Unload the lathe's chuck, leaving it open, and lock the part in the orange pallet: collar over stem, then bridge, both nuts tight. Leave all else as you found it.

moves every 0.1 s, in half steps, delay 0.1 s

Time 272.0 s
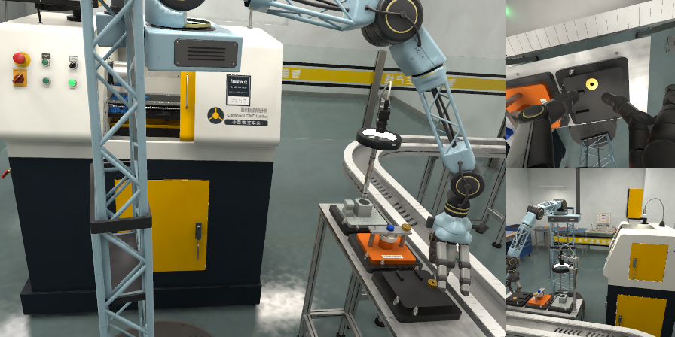C525 R648674496500600500492500400039t500468676i530624657m500530678r470624657e581512516

R500500500500500500500
hold
R500500500
hold
R500510500
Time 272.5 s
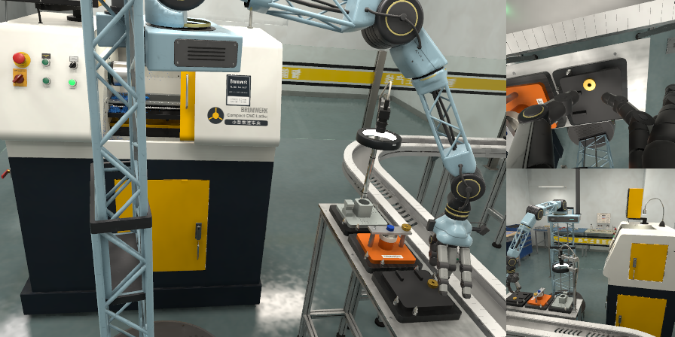C525 R648674495500600500493500400039t500468676i530624657m500530678r470624657e581513515

R504530502
R504546502
R504548504
R502540502
R500534500
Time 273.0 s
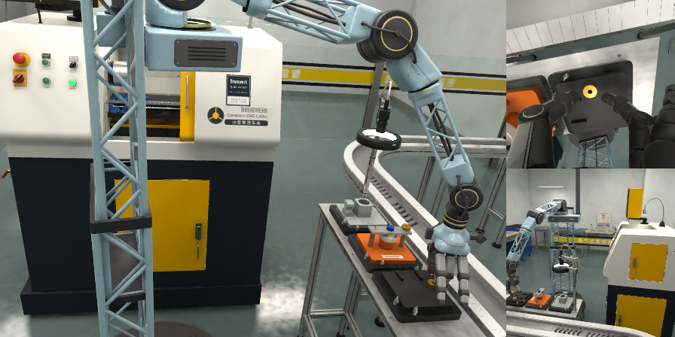C525 R649683496499600500493500400039t500468676i530624657m500530678r470624657e580521514

R500528498
R500522500
R500514500
R498508500
Rm500501501
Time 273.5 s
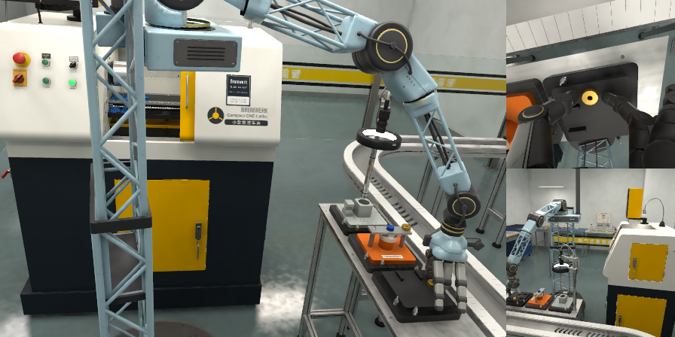C525 R649687496500600500493500400039t500468675i530624657m500530677r470624657e578528513

Rt500499501
hold
Rt500500501m500500501
R498502502t500504501m500496501
R496498502t500504500
R496498502t500505500m500495500
Rt500506500m500495500
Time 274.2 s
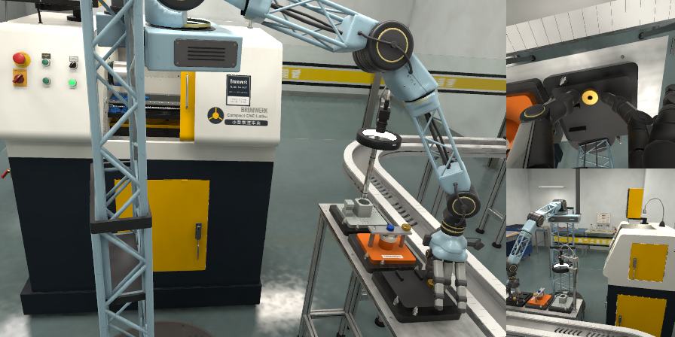C525 R649687496500600500493500400035t500470676i530624657m500528678r470624657e579528514

Rt500505499m500493498
Rt500513496i500495505m500480493r500495504
Rt500517493i500493506m500474489r500493506
R500498500t500515494i500493506m500478491r500493506
R500492500t500514495i500492506m500480492r500492506
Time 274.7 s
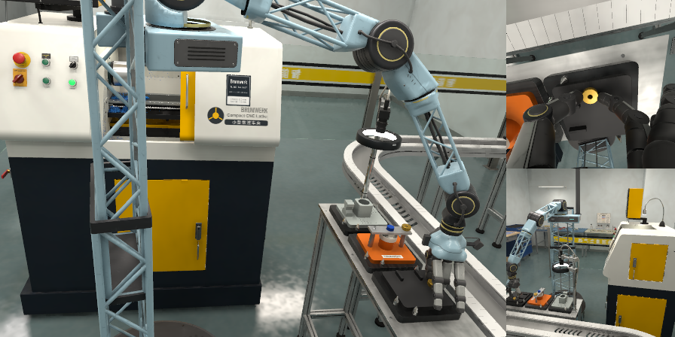C525 R648687496500600500493500400023t500475675i530620661m500522677r470620661e579527514

R500484500500498500500t500513496i500492506m500480493r500492506
R496468504500494500500i500492506r500492506
R489452513500488500500i500492505m500481493r500492505
R476434534500472500500t500512496i500492505r500492505
R462424553500454500500t500511496m500482493r500493504
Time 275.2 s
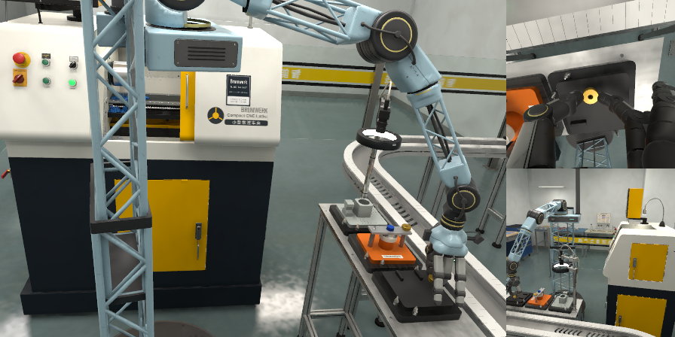C525 R648682497500600500497500400023t500475675i530610669m500522678r470610669e580520515

R451420566500440500500t500511497i500493504m500482494r500493504
R447422572498436502500t500510497m500483494r500494503
R442438579498434502500
R440458585500434502500i500497501m500484494r500496502
R433480589500436502500t500510497r500496501
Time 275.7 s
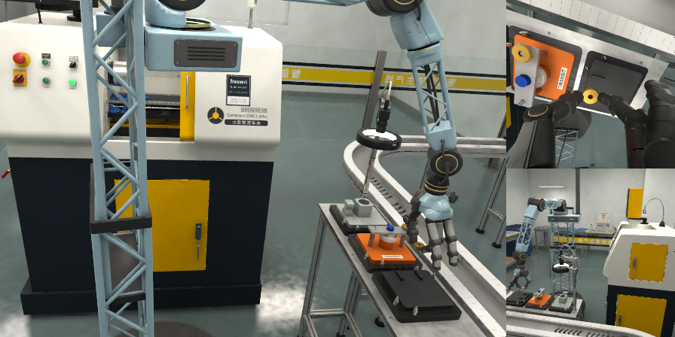C525 R636663513501600500544499410024t500475675i530601674m500522678r470599674e581492522

R433494591500438502500i500497501m500485495
R433504589500444502500i500496501r500497501
R440506583500452502500
R451510566500468502500
R462512551500482502500t500509497
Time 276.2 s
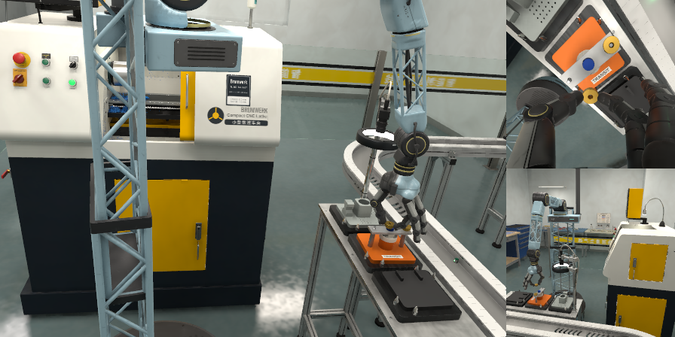C525 R619662536501600500584499446024t500475675i530595676m500522678r470595676e578484534

R476510530500492502500
R487506519500496502500m500486495
R496502506500498500500
hold
hold
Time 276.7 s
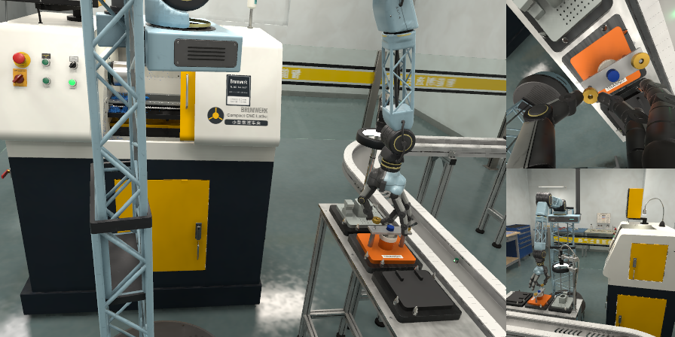C525 R614664542500600500587500452024t500475675i530594676m500522678r470595676e577485538

hold
R498502500
R498504500
R498510500
R500512500
R500516500
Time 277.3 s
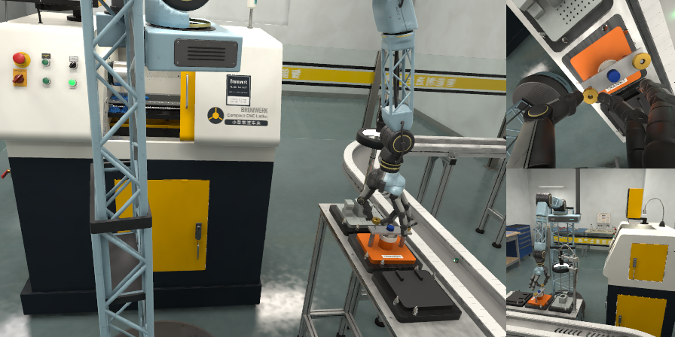C525 R614665543500600500587500451024t500475675i530594676m500522678r470595676e577486538

R500516500
R498518500
R498516500
R500510500
hold
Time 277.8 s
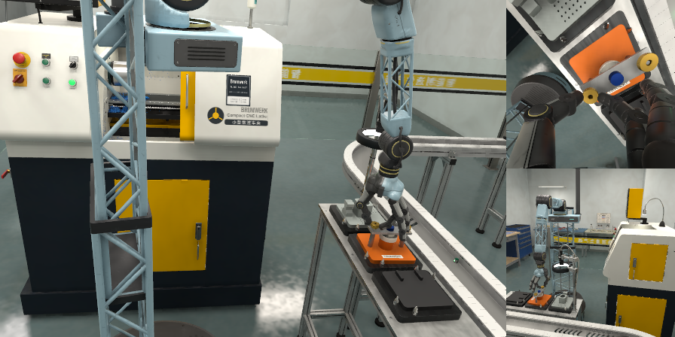C525 R614669542500600500587500451024t500475675i530594676m500522678r470595676e578490538

hold
R500502500500546500500t500510497m500485495
R500502500500592500500
R502502500500620500500
R502502498500622500500e489506537
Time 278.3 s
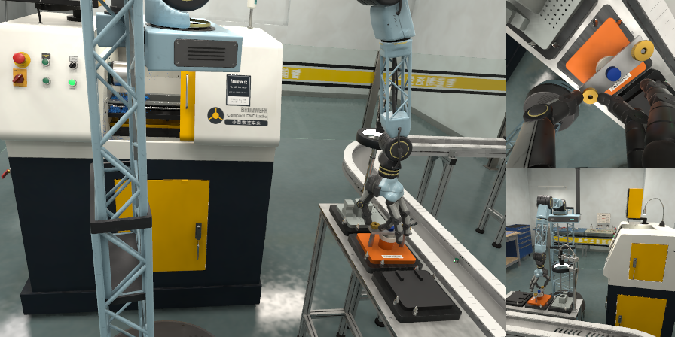C525 R614669543500600500570500428024t500475675i530594676m500522677r470595676e577490541

R502502498500622500500
R502502498500620500500
R502502498500620500500
R504502496500620500500
R504502496498618500500
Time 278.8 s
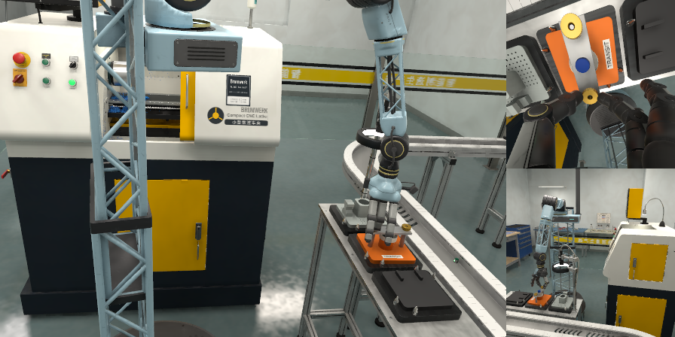C525 R614669543500600501473501404024t500475676i530595676m500522677r470595676e574492551

R504502496498614500500t500509497m500487496
R502502496498608498500
R502502496500604498500
R502502494500600500500e476524548
R502502494500600500500
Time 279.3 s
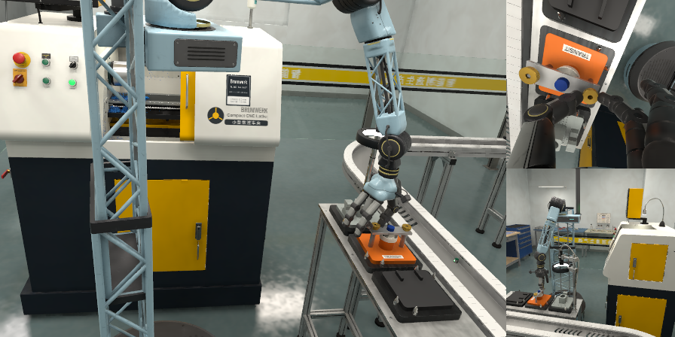C525 R614669543500600501405500467024t500475676i530595676m500522678r470595676e568496563

R502502496498594500500
R502502494498562498500e450552578
R500502494500526500500
hold
hold
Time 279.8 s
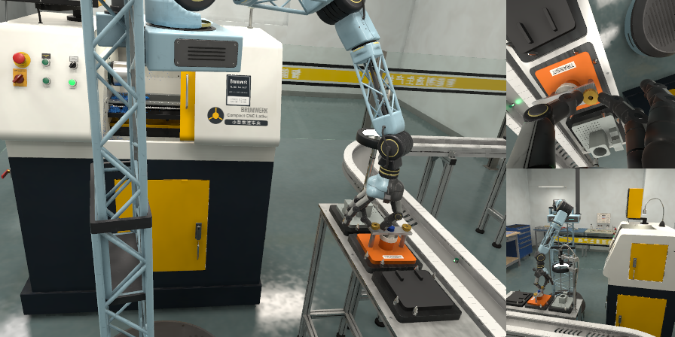C525 R614669543500600500404500528024t500475675i530595676m500522678r470595676e559504578

hold
R500498496498498498500t500504499m500493498
R500494498498490498500t500499500m500499500
R500490496498458500500m500501500e525464464
R498484496500422502500t500499500
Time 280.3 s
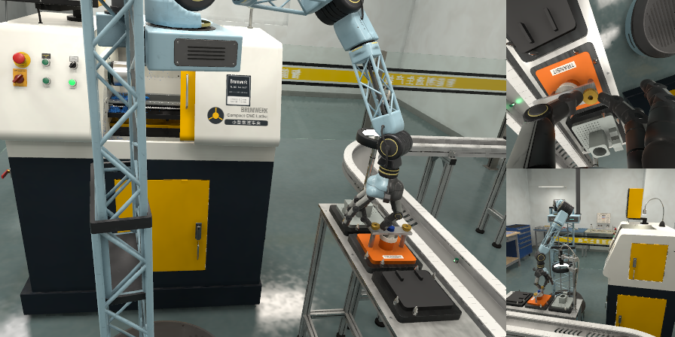C525 R614669543500600500403500526025t500474676i530595676m500523678r470595676e559504578

R502484500500402500500m500501500e555432406
R498490502500396500500t500499500i500502499m500501500r500502499e544450418
R502496504500396500500t500495500i500510495m500505500r500510495e533468433
R496504502500392502500t500496500i500518490r500518490
R500504504500388502500i500518490r500520488
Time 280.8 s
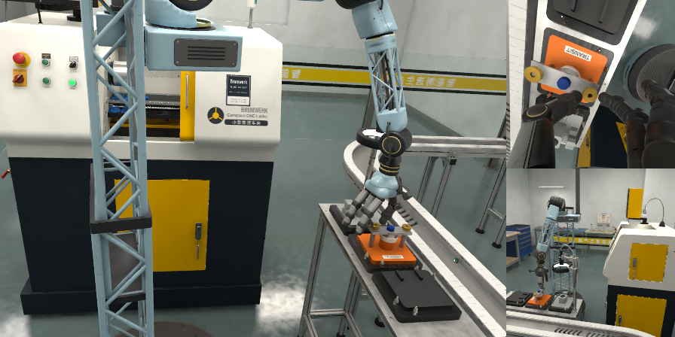C525 R614667542500600500414500449030t500472676i530597675m500525678r470597675e569492561

R500510500500386502500i500514491r500518488
R500514500500384500500t500499500i500511492r500512491
R498512502502384500500i500510493r500508493
R498506504502382500500r500505496
R500502502500382500500i500505496
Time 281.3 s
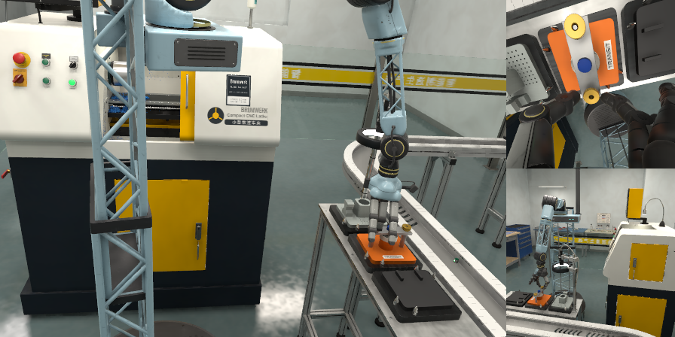C525 R614669543500600500497500400036t500469676i530620661m500529678r470621660e574491549

R500500502500384500500r500502499
R498498502500384500500
R500498500500400500500
R500500500500442500500
hold
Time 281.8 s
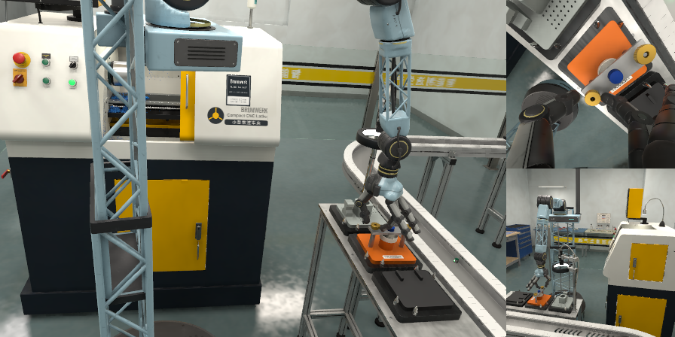C525 R614669543500600500582499443037t500469676i530625657m500529678r470624658e577490540

Rr500501499
hold
Rt500501500m500499500
R502500496t500504500m500495500
R502500494500504500500t500505500
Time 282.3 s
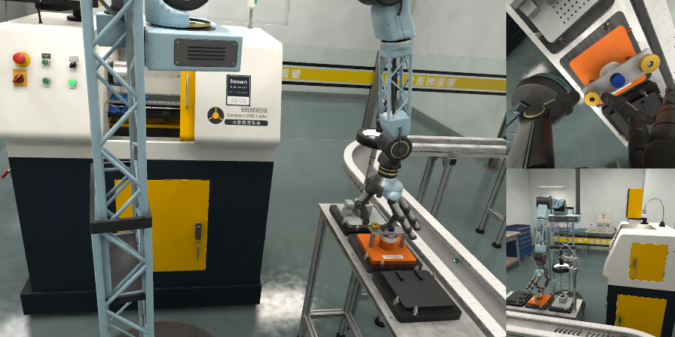C525 R614669543500600500587500450036t500469676i530625657m500529678r470623658e578490539

R502502494500506500500m500495500
R502500496500506500500t500501500m500498500
R500500498500506500500t500506498i500497503m500489496r500499500
R500500500500510500500t500512496i500493506m500480492r500496503
R500500500500542500500t500516494i500493506m500476490r500493506
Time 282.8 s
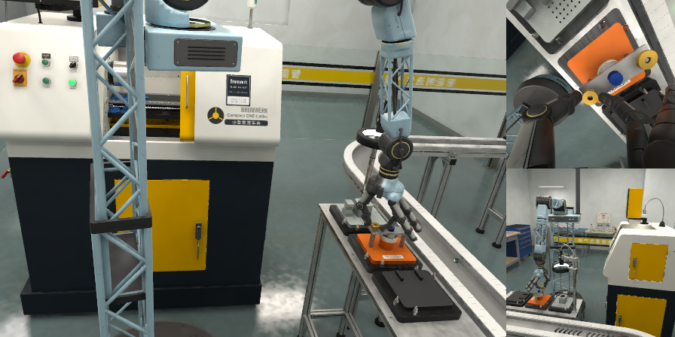C525 R614669542500600500585500447027t500473676i530624657m500523678r470622659e578491538

R500500500500582500500i500492506r500493505
R498500500500610500500t500516495i500492506r500494504
R498500500500616500500t500515495i500492506r500495503
R498500500500618500500i500492505m500478492r500492505
R498500500500618500500t500514495i500492505r500492505
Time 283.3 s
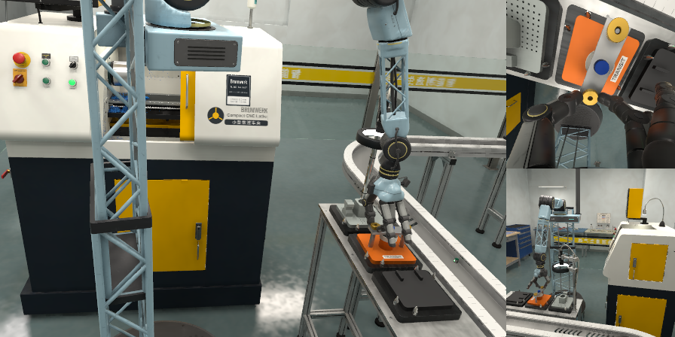C525 R614670542500600500522500402023t500475675i530612667m500521677r470610669e575492547

R498500500500616500500i500492505m500479492r500492505
R498500500500616500500t500513496i500492505m500480493
R500500500500614500500i500493504r500496502
R498500500500610500500t500512496i500496502m500481493r500498501
R498500502500604500500m500482493
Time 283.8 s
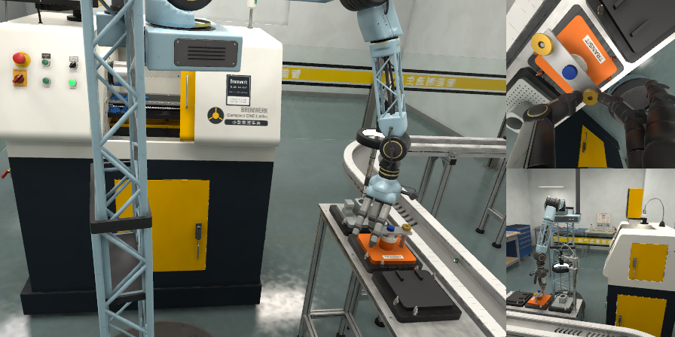C525 R614670543500600500428500430024t500475675i530600674m500521677r470601674e570495559

R498500500500602500500t500512496i500498501m500483494r500498501
R498500500498602500500t500511496m500484494e474522552
R498502498498602500500i500498501
R498502500498594498500
R500500500500562498500r500499500e446552582
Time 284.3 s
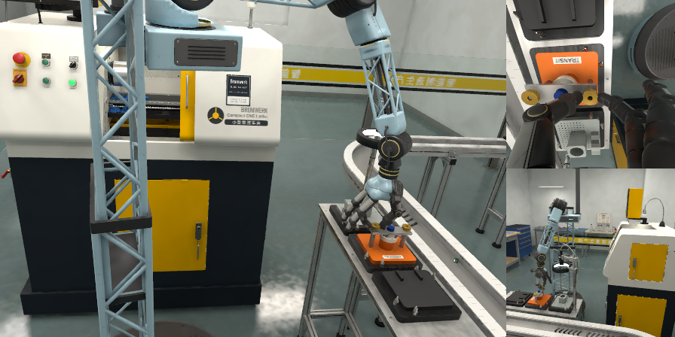C525 R614670543500600500401500513024t500474675i530598675m500521677r470599675e565499570

hold
R500500502
Rt500513496i500499500m500482494r500498501
Rr500497501
R500498498t500507498m500490497r500499500
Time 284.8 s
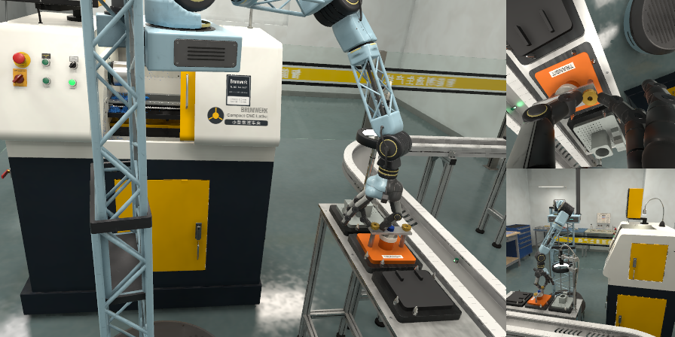C525 R614670543500600500405500532024t500475675i530597676m500521677r470597675e559505579

R500496498500496500500t500499500i500501500m500499500r500501499
R500490498500476500500t500499500m500500499e515476481
R500486498500440500500t500499500e542448443
R500482500500412500500m500500499r500501500
R502488500500400500500t500499500e546444418
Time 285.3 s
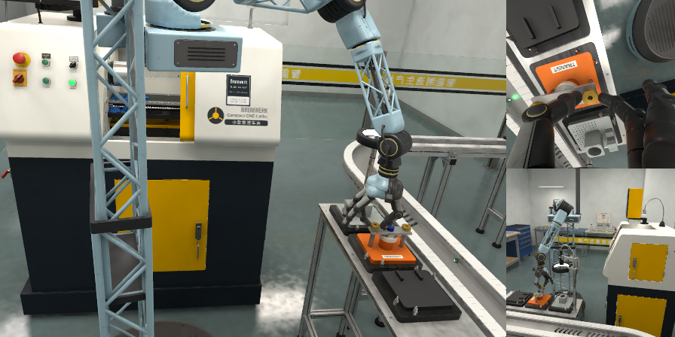C525 R614668543500600500400500505027t500473676i530598676m500523677r470597675e564497570

R498496502500400502500t500497500m500503500e537462429
R502498502500398500500i500512493m500505501r500512493
R500502500500396500500i500516491r500517490
R500504502500392500500i500516490m500503501r500516490
R500510500500386502500t500499500i500513491m500502500r500515489
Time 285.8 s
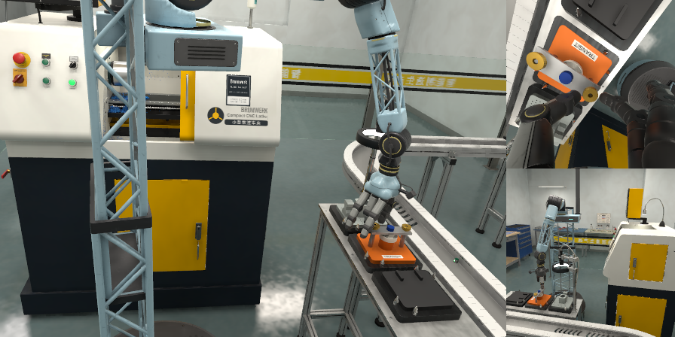C525 R614667543501600500434500425034t500470676i530609669m500527678r470610668e572491556

R500514500500382502500i500510492r500511491
R500512500500382500500i500509492m500501500r500509493
R500504502500382500500
R500500500500382500500i500505496r500502498
R500500500502384500500
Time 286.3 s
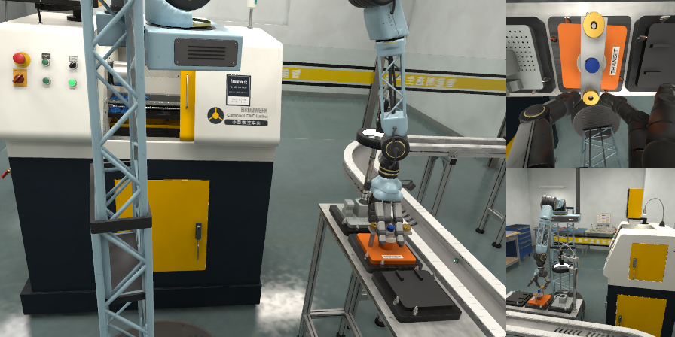C525 R614669543500600500520500402036t500469676i530619662m500528678r470624657e575491547

R500500500502384500500
R502498500500408500500i500505496
R500498502500450500500
Ri500502498
hold
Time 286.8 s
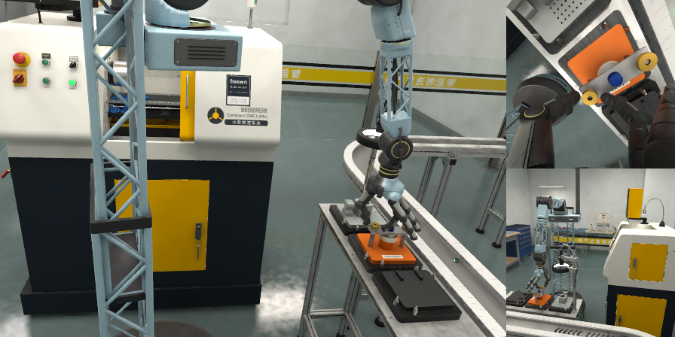C525 R614669543500600500587500450036t500469676i530624657m500528678r470624657e578490539

hold
R500500498
hold
R500500498500502500500t500503500m500497500
R502502498500504500500t500504500m500496500
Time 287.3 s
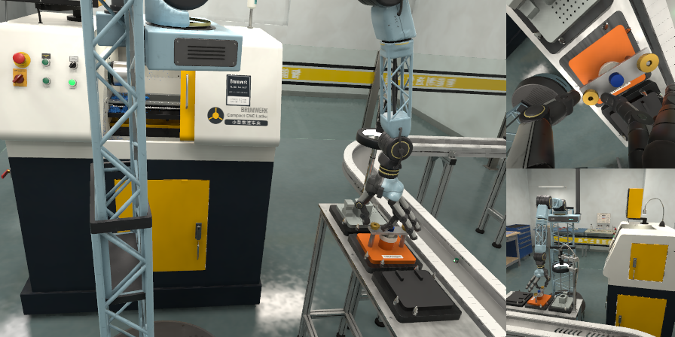C525 R614669543500600500586500450036t500469676i530625657m500528678r470624657e578491539

R502502498500506500500t500504500m500496500
R500500498500506500500t500504500m500496500
R500500498500506500500t500505499i500498502m500493498r500498502
R500500500500506500500t500512496i500494505m500482493r500495504
R500500500500528500500t500516494i500493506m500476490r500493506
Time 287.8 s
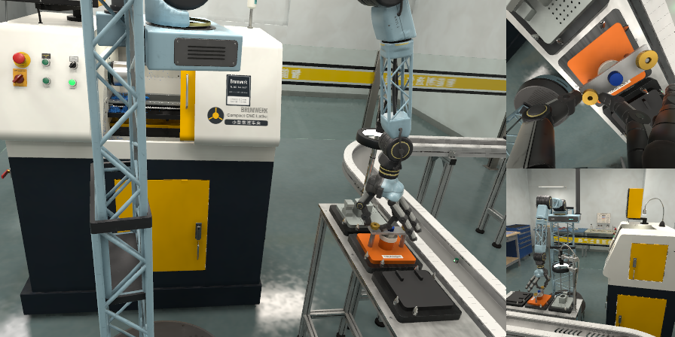C525 R614670543500600500584500446026t500473676i530624658m500523677r470624658e578491539

R500500500500570500500i500493506m500479491r500492506
R500500500500604500500t500516495i500492506m500479492r500492506
R500500500500618500500i500492506r500492506
R500500500500618500500i500492506r500492505
R500500500500616500500t500514495i500492505r500492505
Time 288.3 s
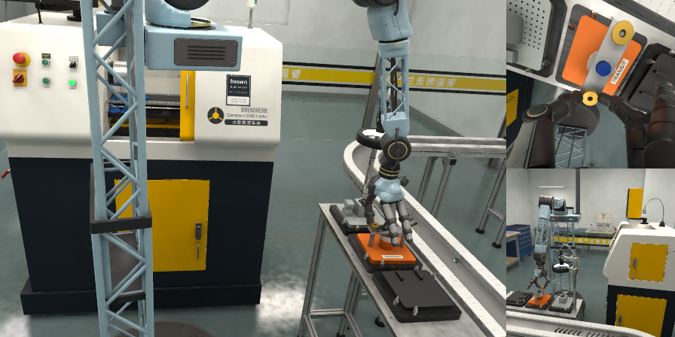C525 R614670543500600500527500404023t500475675i530612667m500522677r470612666e575492547

R500500500500616500500m500480493r500492505
R500500500500618500500t500513495i500497502m500481493r500492505
R500500500500616500500t500512496i500496502m500482494r500492504
R498500502498610500500i500495503r500491504
R498500502498606500500i500497502r500493503
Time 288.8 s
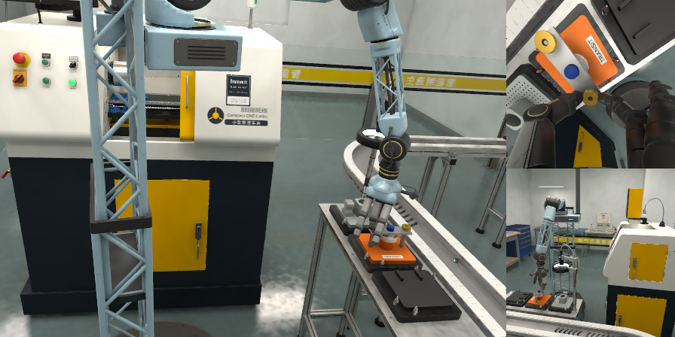C525 R614670543500600501439500421024t500475675i530606671m500522677r470601673e571494556

R498500502500604500500t500511496i500497501m500483494
R498502500500602500500i500499500e475520546
R498502500500600500500m500484494r500499501
R498502500498598498500i500497501
R500500500500574498500e439560591
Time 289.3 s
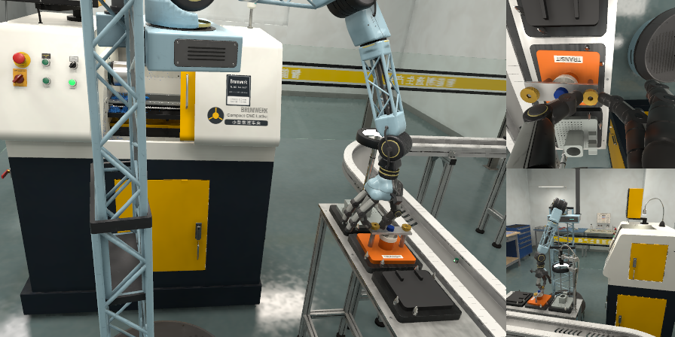C525 R614670543500600500400500508024t500475675i530601674m500522677r470595676e564500570

R500500500500536500500i500495502
hold
hold
Rt500513496i500498501m500483494
Rt500509497m500487496
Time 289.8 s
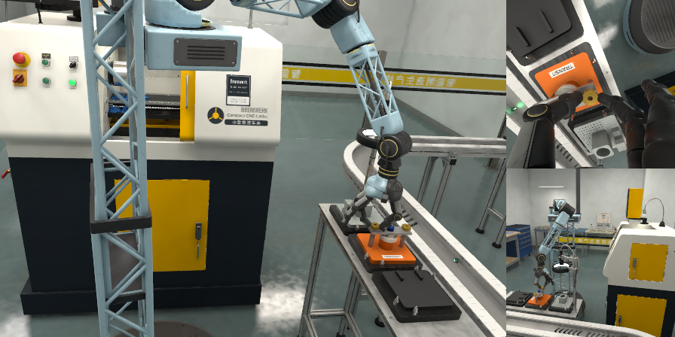C525 R614670543499600500406499533024t500475675i530596676m500522677r470595676e557507580

R500496502500496498500t500502499i500501500m500496499
R500492500500486500500t500499500m500501500
R500488500500454500500t500499500e529458462
R498484500500422500500t500499500
R500484498500404500500t500499500i500499500m500501500
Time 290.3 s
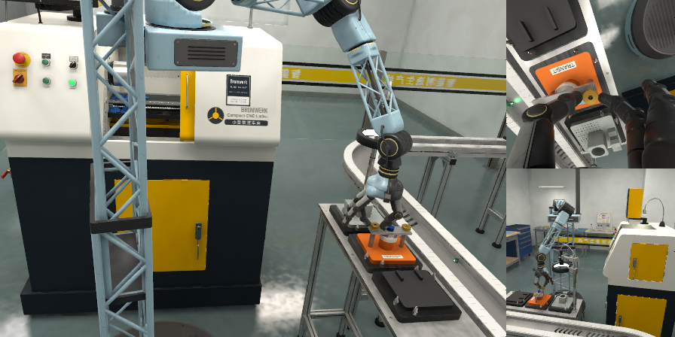C525 R614669544500600500401500512027t500473675i530597676m500523677r470594676e562500575

R500492498500400502500t500497500m500503500
R500498502500398500500i500510494m500504500r500511494e556450395
R502502500500394500500t500497500i500517491r500519489e561448379
R506500498500384500500i500517490m500503500r500522486
R504504500500380500500i500516489m500502501r500519488
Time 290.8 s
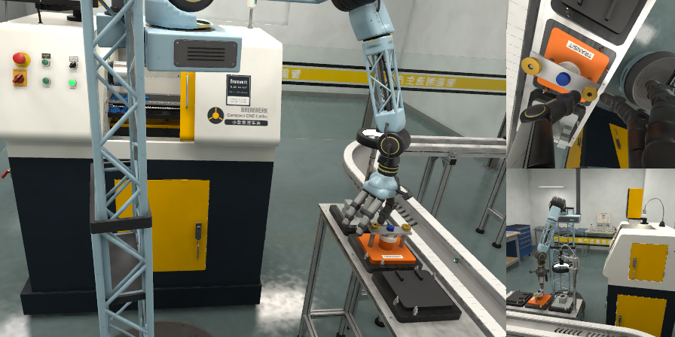C525 R614668543500600500421500439033t500470675i530604672m500527677r470603672e570493560

R494516504500382502500i500513490r500513491
R498512504500382500500i500510492
R502508496502382500500i500506495r500503497
R502502498502382500500
R500500502500382502500r500501499
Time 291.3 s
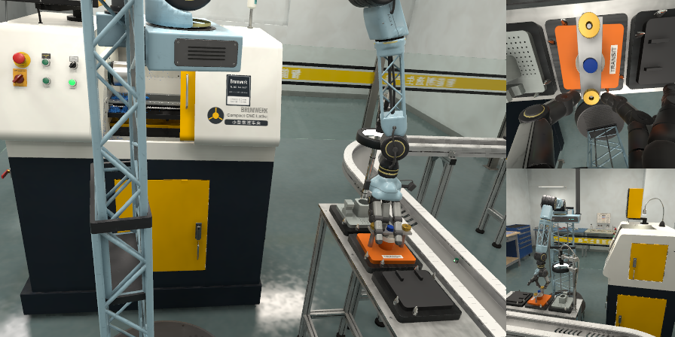C525 R614670543500600500524500403036t500469675i530623658m500529678r470623659e576491544

R500498504500382500500i500501499
R500498498500396500500r500503497
R500498496500438500500r500504496
hold
hold
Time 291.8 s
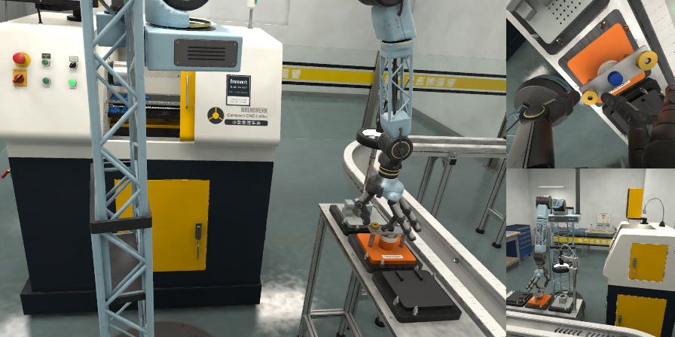C525 R614669543500600500587500450036t500469675i530625657m500529678r470621660e578490538

hold
hold
hold
R500502500500502500500t500502500m500497500r500504496
R500502498500504500500t500504500m500495500
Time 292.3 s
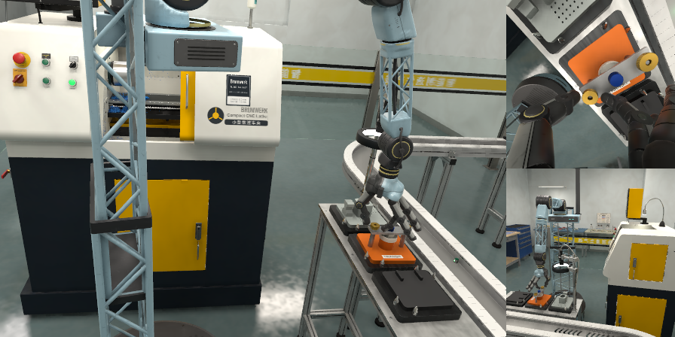C525 R614669543500600500586500449036t500469675i530625657m500529678r470621660e578490538

R500502496500506500500m500495500
R500500498500506500500t500504501m500496500r500504496
R498500500500506500500t500501500m500497499r500504496
R500500500500512500500t500507498i500495504m500488496r500502498
R500500500500548500500t500511496i500493506m500481493r500497502
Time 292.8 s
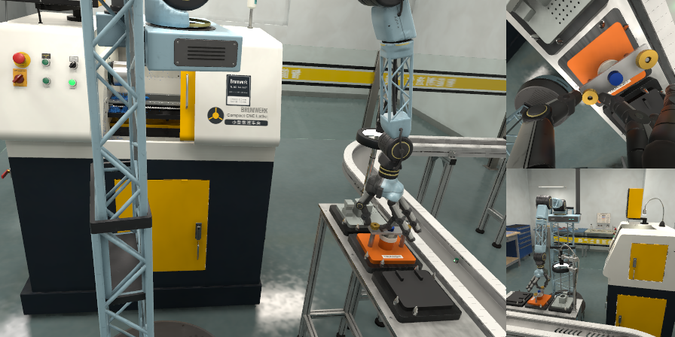C525 R614670543500600500584500445028t500473676i530625657m500524678r470620661e578491538

R500500500500590500500i500493506m500483493r500494505
R498500500500614500500t500512496i500492506m500484494r500494505
R498500500500618500500t500511497i500492506m500485495r500496503
R498500502500616500500i500492506r500496502
R498500502500616500500i500492505r500497502
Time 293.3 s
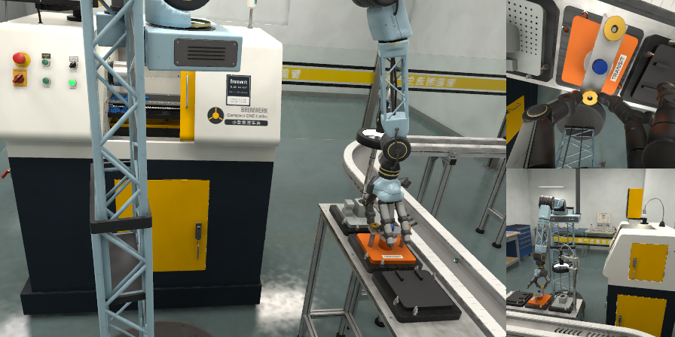C525 R614670543500600500516500401024t500474675i530613666m500521677r470611668e575492547

R498500502500616500500t500509497i500492505m500486495r500498502e485508541
R500500500500616500500i500492505m500487496r500494503
R500500500500614500500t500507498i500492505m500488496r500497502
R500500500500612500500i500492504m500489497r500499500
R498500500498608500500t500507498i500495502
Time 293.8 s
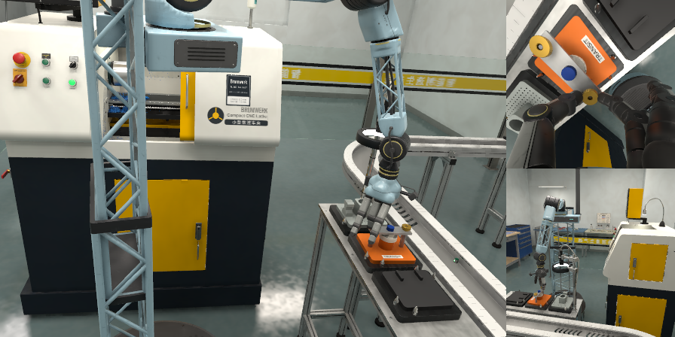C525 R614670543500600501432500427024t500474675i530603673m500522678r470603674e572494556

R498502500498604500500i500497501
R498502500500602500500t500506498i500497501m500490497e474524552
R498502500500602498500m500491497r500506496
R500502500500588498500t500505498m500492497
R500502500500550500500m500493498e457544567
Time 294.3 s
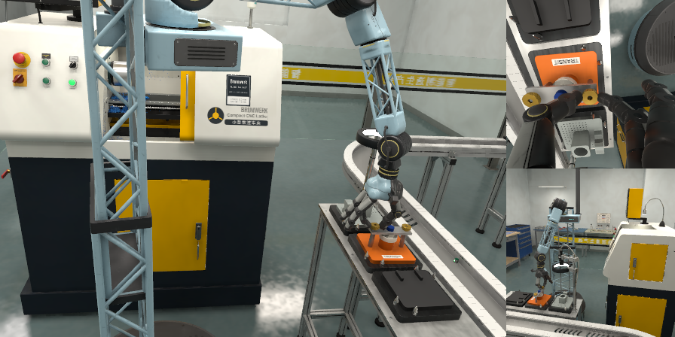C525 R614670543500600501401500510024t500474676i530596676m500521678r470601674e565499568

R500500498500516500500t500506498m500492497
Rt500507498m500489497
Rt500510497m500487496
Rt500509497m500488496
R500498500t500503499m500495498r500502499
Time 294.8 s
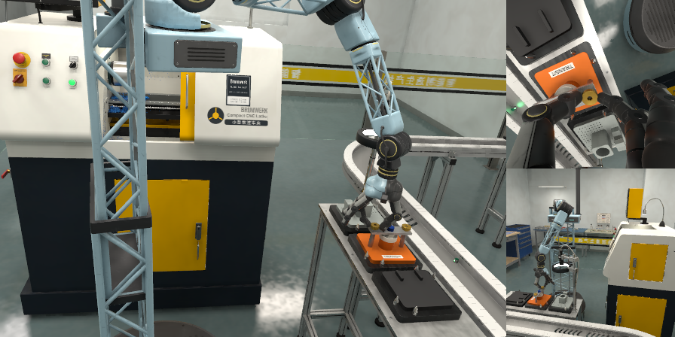C525 R614670543500600501405500532024t500474675i530595676m500521677r470602674e560504577

R500494500498494500500t500499500m500500499r500501500
R500490500500464500500t500499500m500501500e522468468
R498484498500428500500t500499500m500501500
R500482500500406500500t500499500m500501500r500499500
R500490500500398500500t500497500i500505497m500503500r500504498e549448408
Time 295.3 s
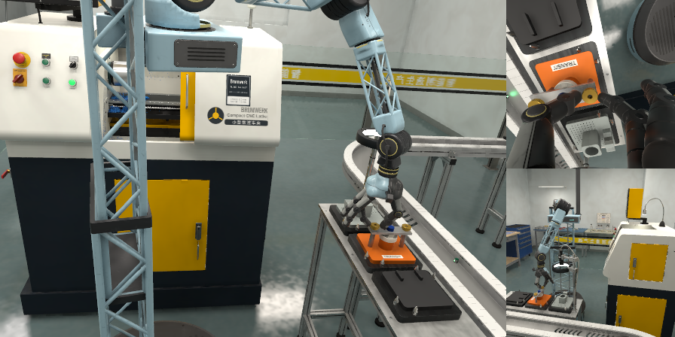C525 R614668543500600500400500509028t500472676i530595676m500523678r470603674e563499572

R500496504500396500500i500515492m500505500r500512492e553458400
R506498498500390500500i500520488r500515490
R502504500500386502500i500517489m500503500r500515489
R500508504500386502500t500499500i500513491r500509493
R500512502500382500500i500509494r500506494
